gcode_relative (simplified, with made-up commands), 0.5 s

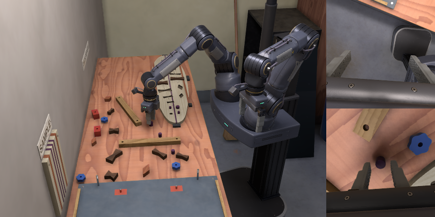R 533 -74 36, 0 0 -100, -69 -72 0, 37. L 299 435 308, 0 0 -100, 0 -100 0, 110. Base. Camera 946 1376 1080, -26 -80 -54, -95 33 -2

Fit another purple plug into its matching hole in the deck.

T1 G91 G1 X0.5 Y0.0 Z-9.5
